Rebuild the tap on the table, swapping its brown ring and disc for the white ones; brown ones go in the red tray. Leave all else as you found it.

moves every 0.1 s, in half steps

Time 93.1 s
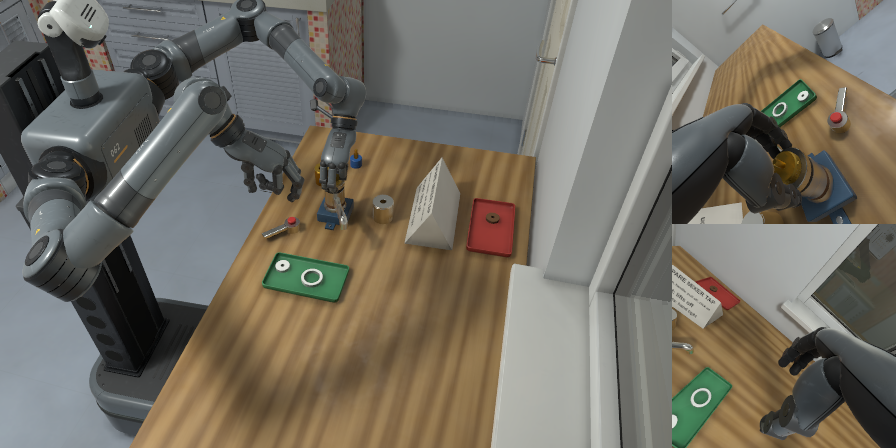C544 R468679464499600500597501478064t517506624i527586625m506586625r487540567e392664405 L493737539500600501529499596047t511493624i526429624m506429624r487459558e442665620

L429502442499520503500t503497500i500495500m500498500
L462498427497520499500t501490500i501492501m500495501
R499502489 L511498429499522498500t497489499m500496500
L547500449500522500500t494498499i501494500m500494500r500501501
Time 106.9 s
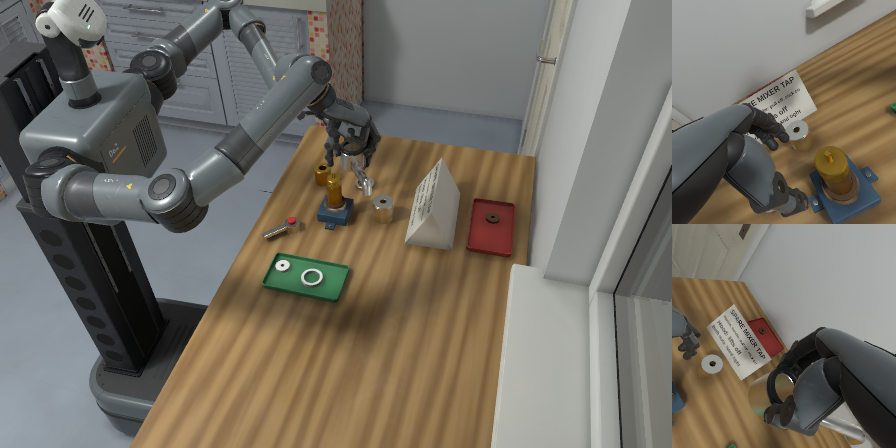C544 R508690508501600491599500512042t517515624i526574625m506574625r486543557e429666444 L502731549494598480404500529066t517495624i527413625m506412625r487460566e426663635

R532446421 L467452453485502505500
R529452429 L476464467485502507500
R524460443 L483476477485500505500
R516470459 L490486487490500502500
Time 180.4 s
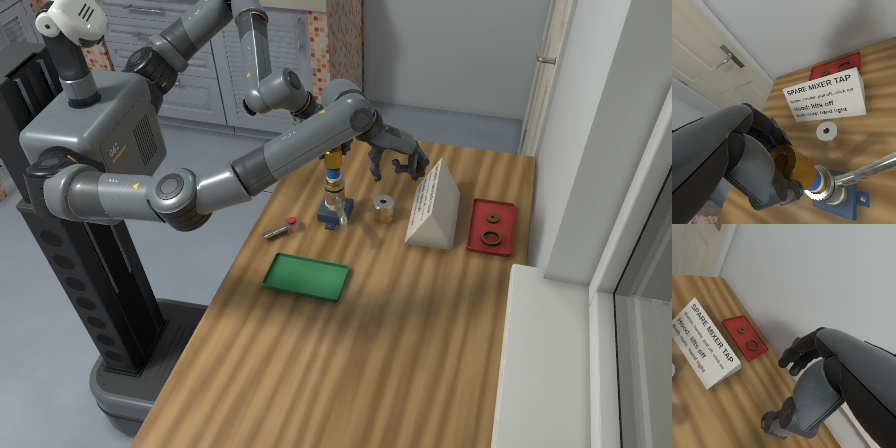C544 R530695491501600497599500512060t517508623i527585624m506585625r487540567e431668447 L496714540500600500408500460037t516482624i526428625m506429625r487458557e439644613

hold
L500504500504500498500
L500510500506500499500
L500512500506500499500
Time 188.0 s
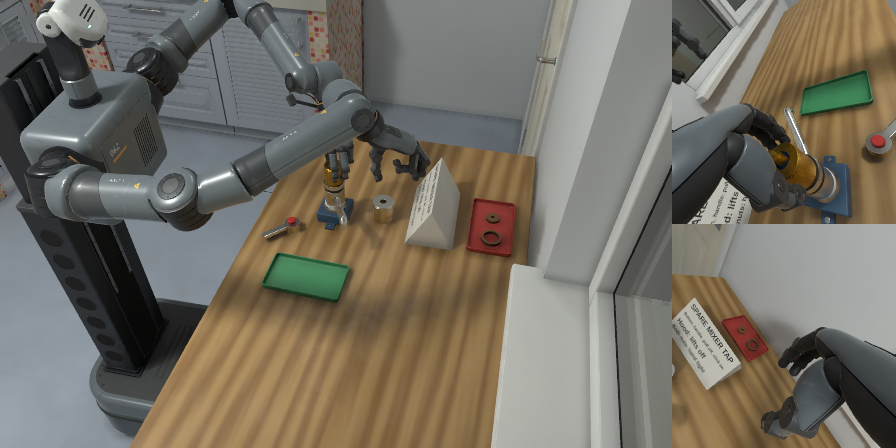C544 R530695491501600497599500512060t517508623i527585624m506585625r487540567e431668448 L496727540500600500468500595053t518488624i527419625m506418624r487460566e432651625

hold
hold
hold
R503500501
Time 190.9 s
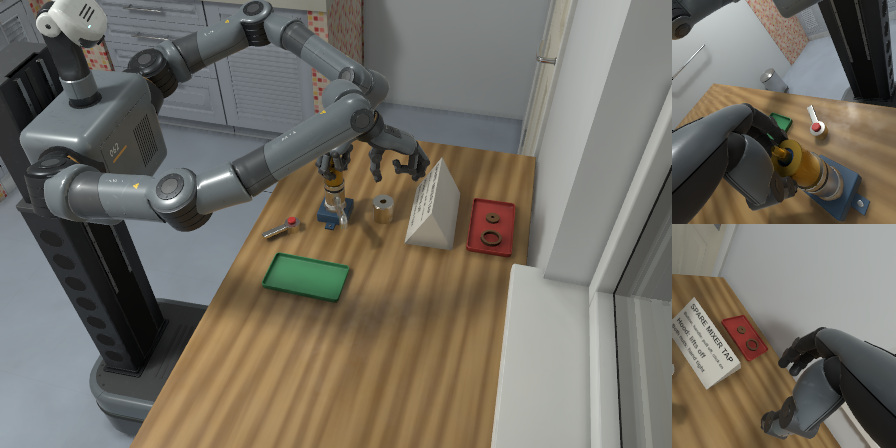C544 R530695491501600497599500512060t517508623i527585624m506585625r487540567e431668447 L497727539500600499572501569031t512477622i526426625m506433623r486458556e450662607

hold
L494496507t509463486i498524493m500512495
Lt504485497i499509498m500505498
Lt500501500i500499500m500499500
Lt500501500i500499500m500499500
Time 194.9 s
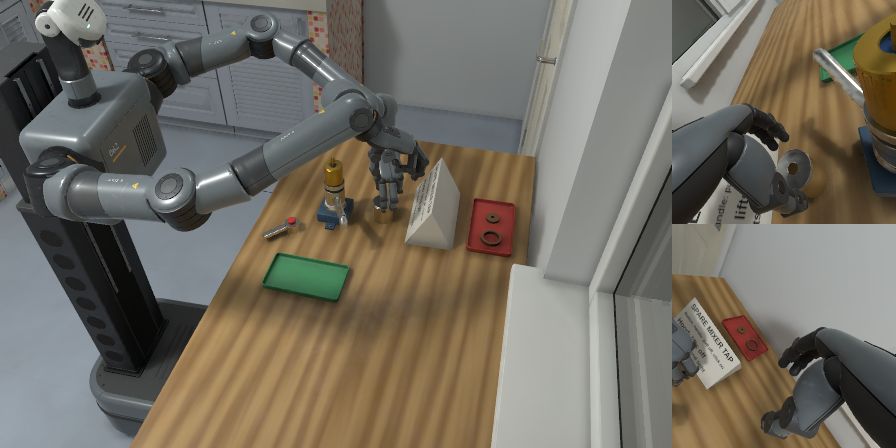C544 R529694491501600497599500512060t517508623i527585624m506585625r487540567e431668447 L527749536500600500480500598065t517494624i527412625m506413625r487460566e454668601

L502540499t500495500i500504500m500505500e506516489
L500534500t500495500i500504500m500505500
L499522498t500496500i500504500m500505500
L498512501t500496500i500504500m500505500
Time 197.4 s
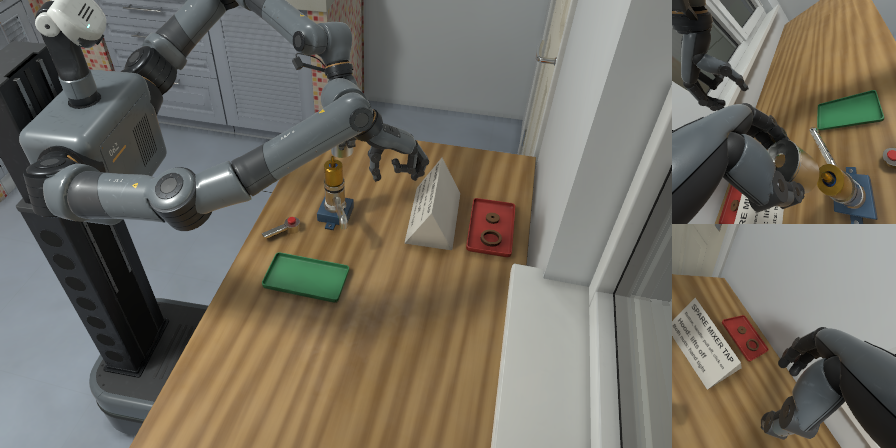C544 R529694492501600497599500512060t517508623i527585624m506585625r487540567e431668447 L500702539501600500473500596046t517485623i526422625m506423625r487458557e430643622

R501500497 L466524503e484504518
L487538500e497506508
L497536499
L500528500
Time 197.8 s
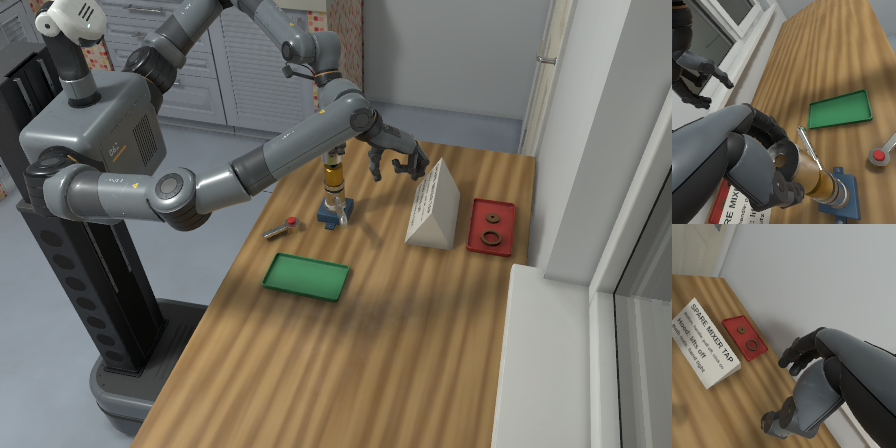C544 R529694491501600497599500512060t517508623i527585624m506585625r487540567e431668447 L495708540500600500472500596046t517485623i526422625m506423625r487458557e429644625

L500516500
L500506500
R499500503 L499502503500498500500
hold
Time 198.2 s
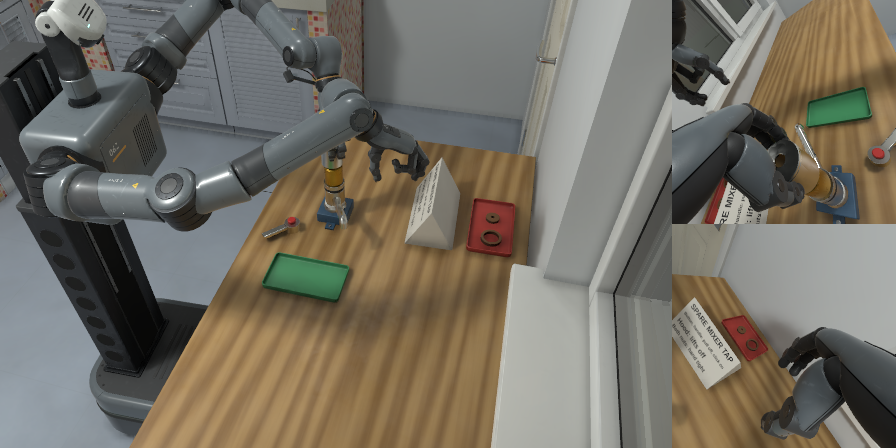C544 R529694491501600497599500512060t517508623i527585624m506585625r487540567e431668447 L495711540500600500472500596046t517485623i526422625m506423625r487458557e429645625

R500500500 L500498500
hold
hold
L504504489512500503500
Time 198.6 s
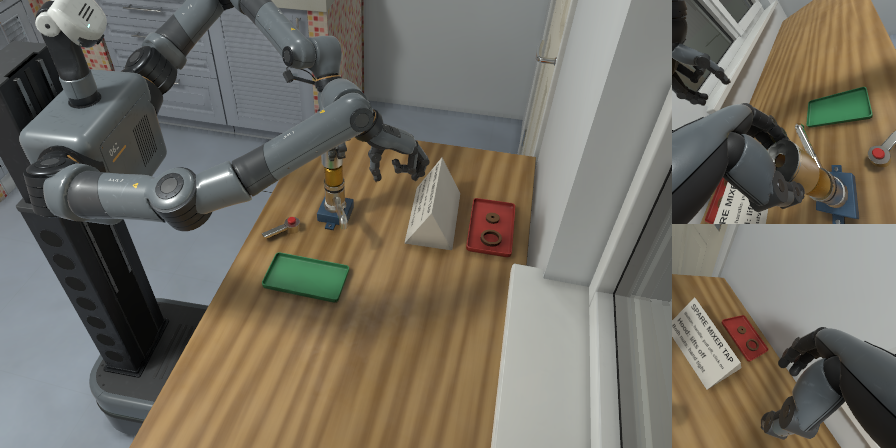C544 R530695491501600497599500512060t517508623i527585624m506585625r487540567e431668447 L495711540500600500471500596046t517485623i526422625m506423625r487458557e429645625

L508508483523500507500
L507512486519500507500
L503512492
L498508505
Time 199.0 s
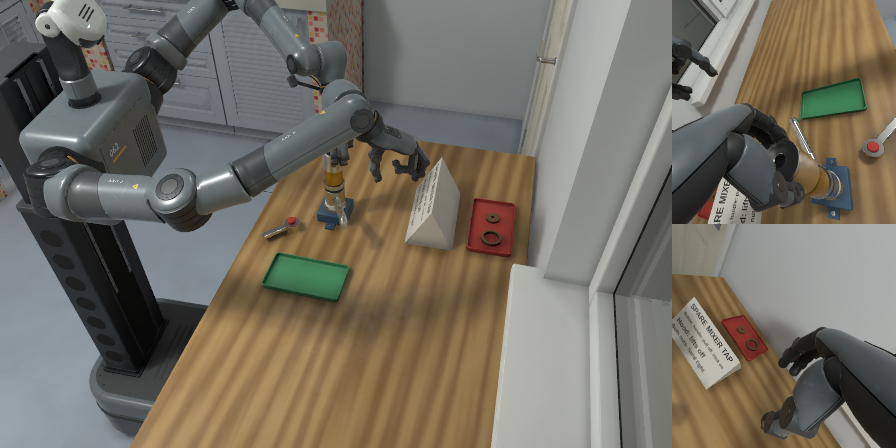C544 R530695491501600497599500512060t517508623i527585624m506585625r487540567e431668447 L497713537496599512472487595046t517485623i526422625m506423625r487458557e434643618

L495504513
L494504511497500499500
L498506505495500498500
L500508504490500498500
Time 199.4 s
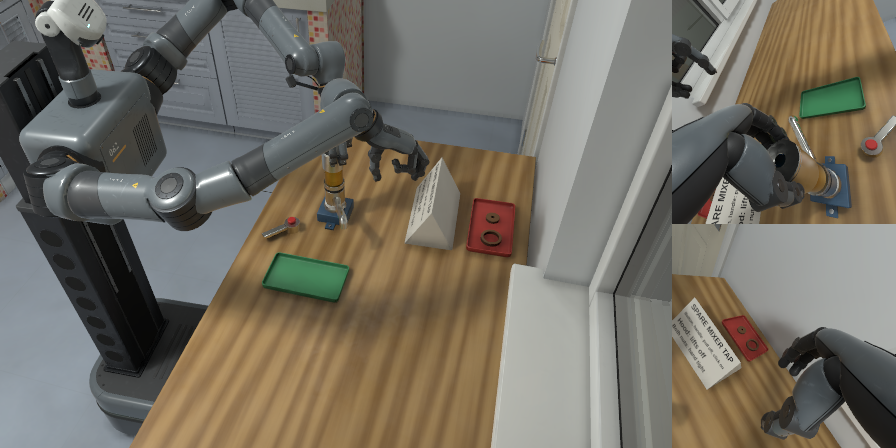C544 R529694491501600497599500512060t517508623i527585624m506585625r487540567e431668447 L496714539497599510472490595046t517485623i526422625m506423625r487458557e433644620

L499510507488500497500
L496510506488500497500
L497512503489500496500
L498522501
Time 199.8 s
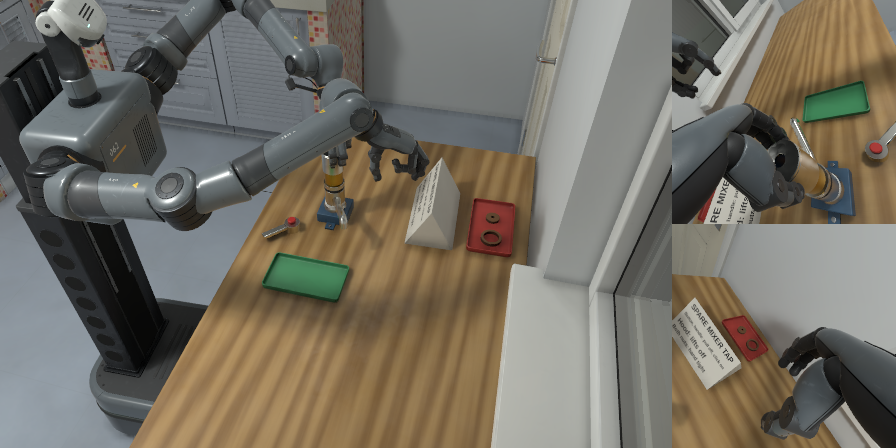C544 R529694491501600497599500512060t517508623i527585624m506585625r487540567e431668447 L496717540499600502471498596046t517485623i526422625m506423625r487458557e431646624

L500534500497500499500e505504497
L499540498e509504491
R499500498 L500538500e510506493
L500528500
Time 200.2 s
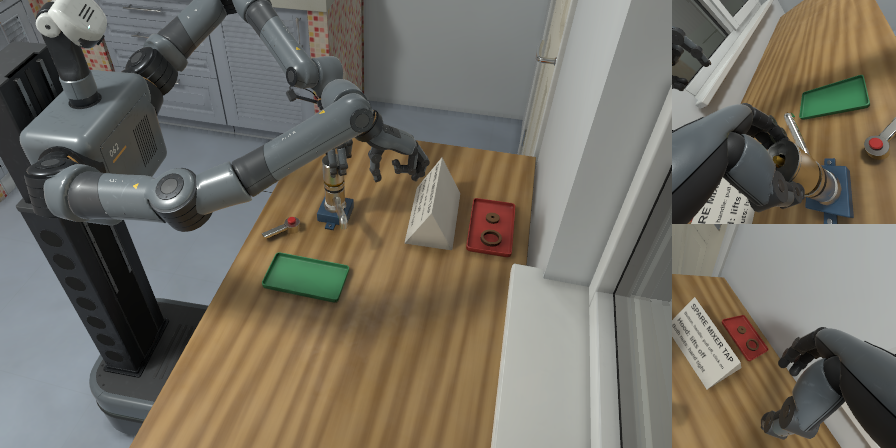C544 R530695491501600497599500512060t517508623i527585624m506585625r487540567e431668447 L496724540499600500471500596046t517485623i526422625m506423624r487458557e432648623

L500516500
L499506498
hold
hold
Lt501481497i500509499m500510498r500499500
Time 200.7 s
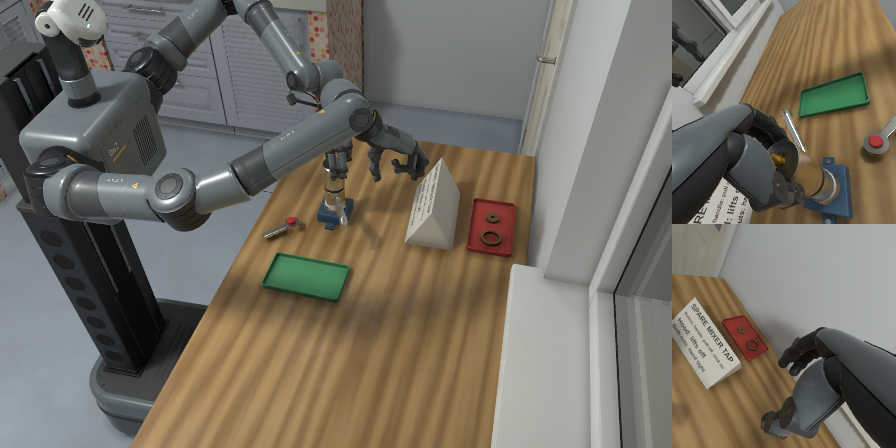C544 R529694491501600497599500512060t517508623i527585624m506585625r487540567e431668447 L496727540500600500471500596046t517486623i526423625m506424624r487458557e433648623

L500502500t500494500i500503500m500503500
Lt500501500i500499500m500499500r500501500
Lt500501500i500499500m500499500r500501500
L499500503t500501500i500498500m500498500
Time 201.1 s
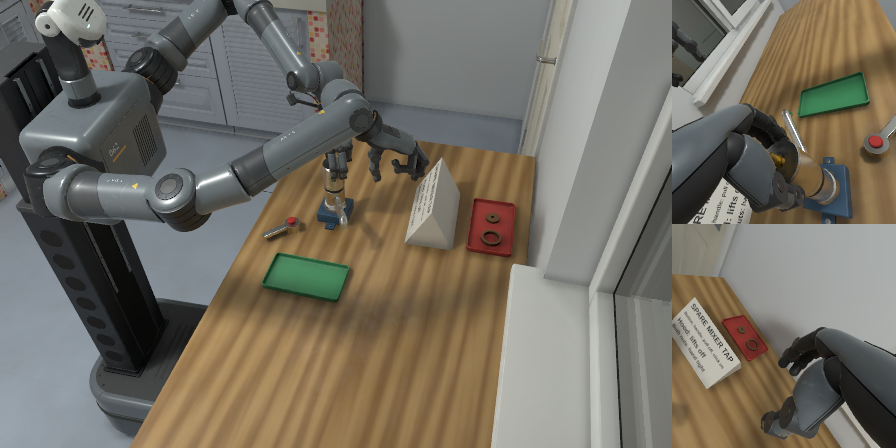C544 R529695491501600497599500512060t517508623i527585624m506585625r487540567e431668447 L496727540499600500472500596050t516488624i526421625m506422625r487458557e433648623

L499494503t500501500i500498500m500498500
R501498502 L498480501t500505500i501494500m500494500r500500502
L500466500t500503500i500495500r500501505
L500446500r500502506
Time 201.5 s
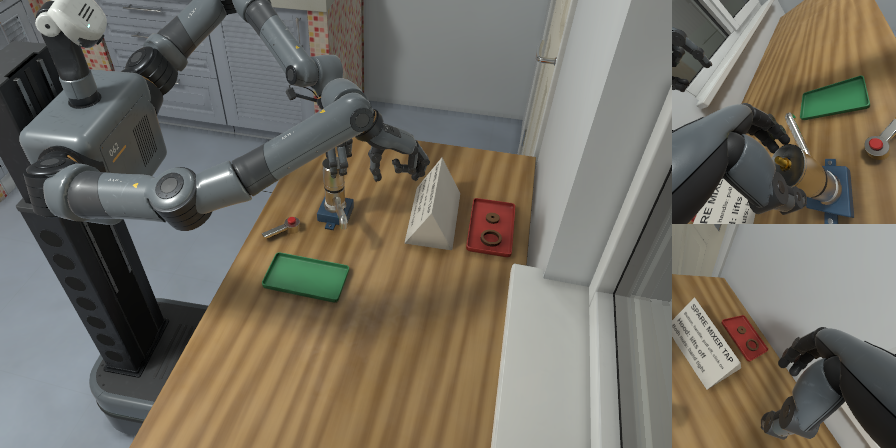C544 R530694491501600497599500512060t517508623i527585624m506585625r487540567e431668447 L496722540499600500472500596059t516492624i527416625m506416625r487459560e432647624

L497432499r500501506
L492438497t501499500r500500505
L483456492500498500500e486484502
L466488485500496500500
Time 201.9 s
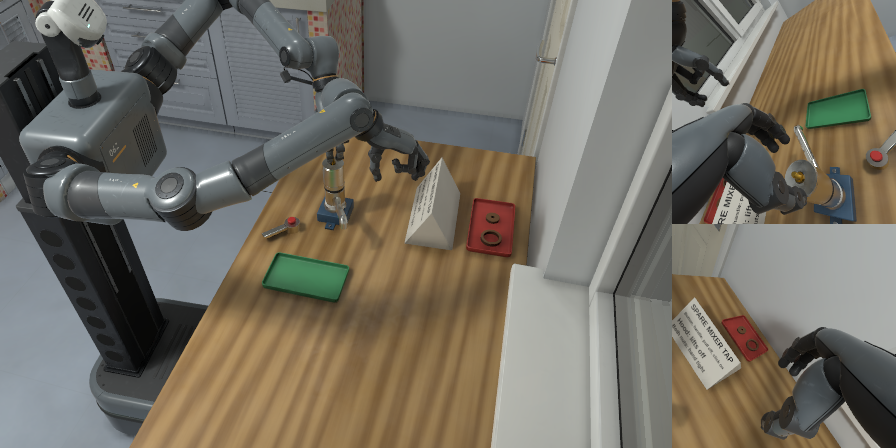C544 R530694491501600497599500512060t517508623i527585624m506585625r487540567e431668447 L493710539500600500470500595059t517491624i527415625m506416625r487460566e428645625

L450516477500494500500
L435542473503494501500
L429556471500494500500
L432570472500494500500
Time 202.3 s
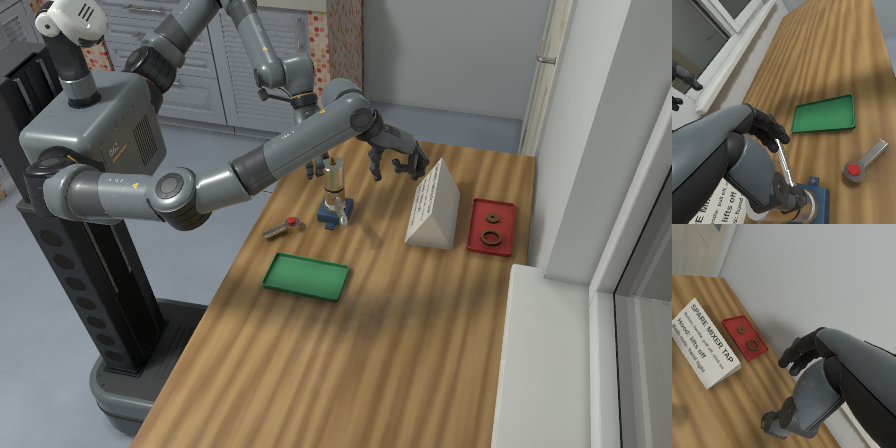C544 R530694491501600497599500512060t517508623i527585624m506585625r487540567e431668447 L479720533500600500466500594059t517491624i527415625m506416625r487460566e426644627

L436580472500494500500e510502493
L447588476500492500500
L458590482499494498500
R499500498 L472590487497494499500
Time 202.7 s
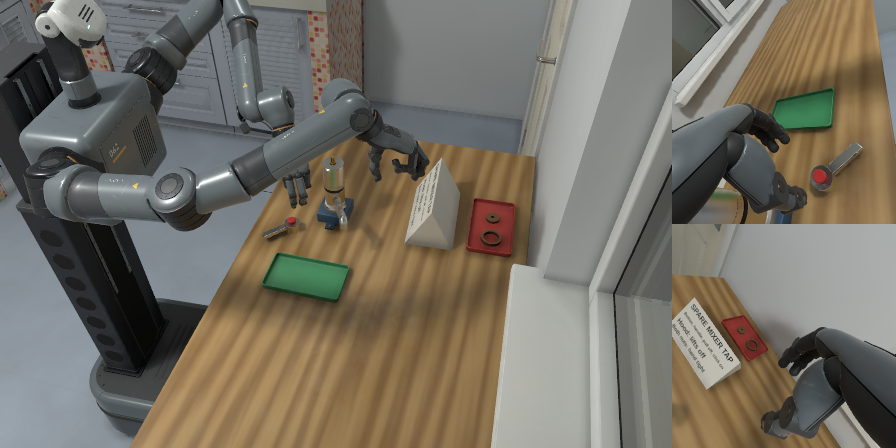C544 R530694491501600497599500512060t517508623i527585624m506585625r487540567e431668447 L470736528500600501462499593059t517491624i527415625m506416625r487460566e430647625

L483582492498494501500
R501500502 L492564497500494500500
L498544501499494498500
R498500501 L500522500
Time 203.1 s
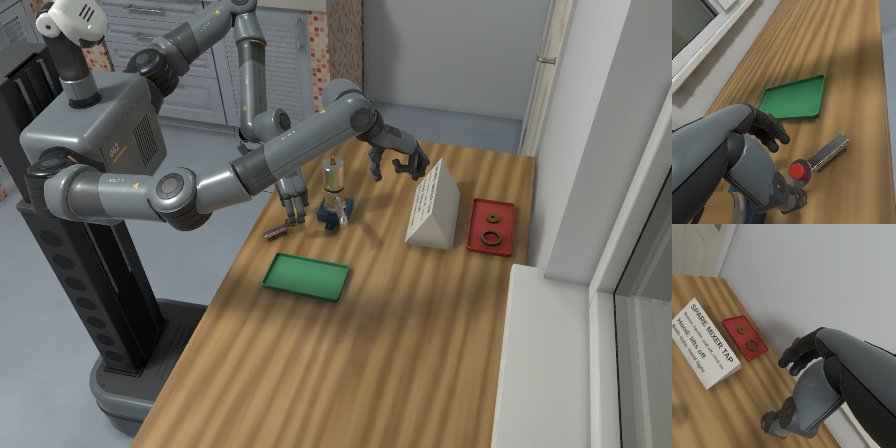C544 R530694491501600497599500512060t517508623i527585624m506585625r487540567e431668447 L467751527500600500458500591059t517491624i527415625m506416625r487460566e436658625

hold
hold
hold
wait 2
L501500502
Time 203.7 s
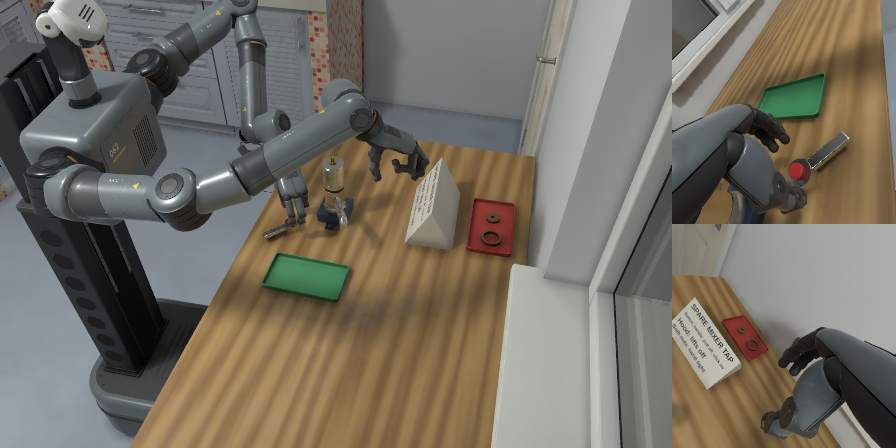C544 R529695491501600497599500512060t517508623i527585624m506585625r487540567e431668447 L467751527500600500458500591059t517491624i527415625m506416625r487460566e436659625

L501498502
hold
L500500500
hold
hold
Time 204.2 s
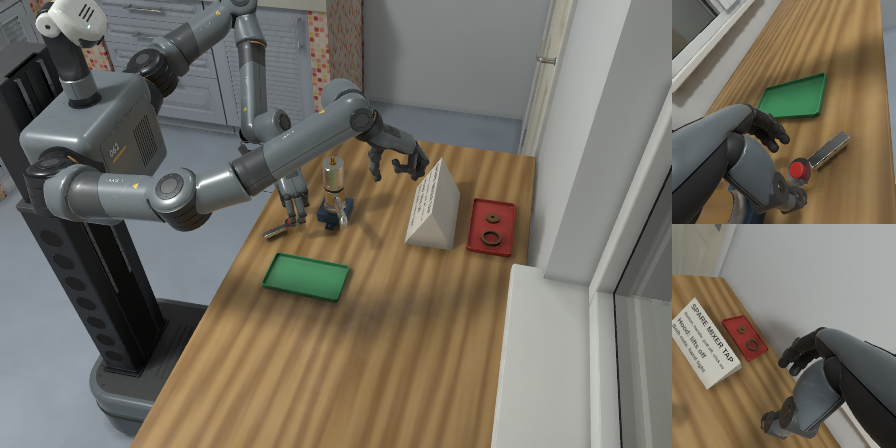C544 R529694491501600497599500512060t517508623i527585624m506585625r487540567e431668447 L467751527500600500458500591059t517491624i527415625m506416625r487460566e436659625

L502518499t500495500i500505500m500505500
L502538499
L500544500t500495500i500505500m500505500
L500540500t500496500i500505500m500505500
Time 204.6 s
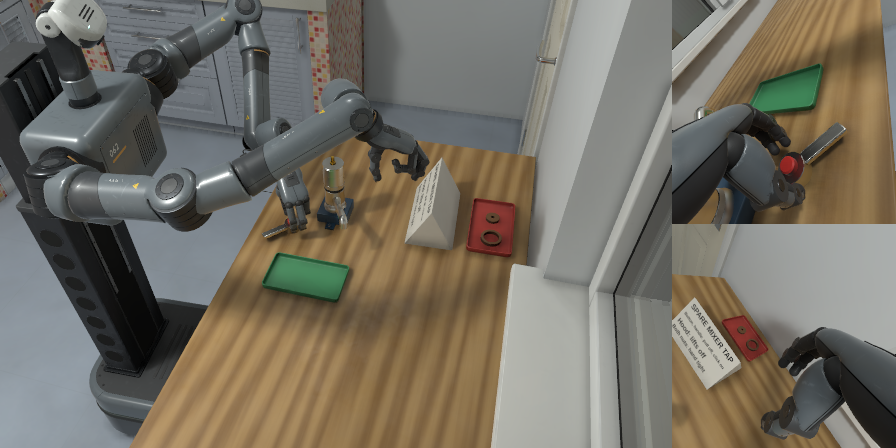C544 R530695491501600497599500512060t517508623i527585624m506585625r487540567e431668447 L467759527500600500458500591048t517486624i526421625m506421625r487460566e438664624

L499530498t500496500i500505500m500505500
L500520500t500496500i500505500m500505500
Lt500496500i500505500m500505500
Lt500496500i500505500m500505500
